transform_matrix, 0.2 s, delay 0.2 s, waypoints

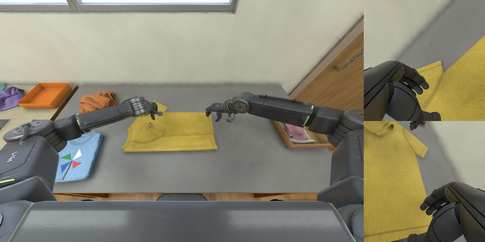R 527 -168 851, 1 1 -100, 65 76 1, 41, tips 13 13 104, 17 66 105, 3 67 105, -11 67 102, -23 68 92. L 549 152 850, 2 0 -100, -100 5 -2, 39, tips 13 -14 105, 18 -66 105, 3 -66 105, -11 -67 102, -23 -69 92. Base. Head 0 54. Camera 127 0 1384, 58 0 -82, 0 -100 0
right matrix: -0.760 0.649 0.006 0.527 0.649 0.760 0.014 -0.168 0.004 0.015 -1.000 0.851; gripper: 0.041; thumb: 0.013 0.013 0.104; index: 0.017 0.066 0.105; middle: 0.003 0.067 0.105; ring: -0.011 0.067 0.102; little: -0.023 0.068 0.092
left matrix: -0.051 -0.999 0.020 0.549 -0.999 0.051 -0.001 0.152 0.000 -0.020 -1.000 0.850; gripper: 0.039; thumb: 0.013 -0.014 0.105; index: 0.018 -0.066 0.105; middle: 0.003 -0.066 0.105; ring: -0.011 -0.067 0.102; little: -0.023 -0.069 0.092
base: 0.000 0.000 0.000
head: 0.000 0.951

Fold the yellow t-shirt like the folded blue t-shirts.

right matrix: -0.552 0.834 0.000 0.507 0.834 0.552 0.012 -0.159 0.010 0.007 -1.000 0.847; gripper: 0.036; thumb: 0.013 0.015 0.105; index: 0.018 0.065 0.105; middle: 0.003 0.064 0.105; ring: -0.011 0.065 0.102
left matrix: -0.083 -0.996 0.036 0.516 -0.997 0.082 -0.005 0.126 0.002 -0.036 -0.999 0.846; thumb: 0.013 -0.015 0.105; index: 0.018 -0.065 0.105; ring: -0.011 -0.065 0.102; little: -0.024 -0.068 0.092
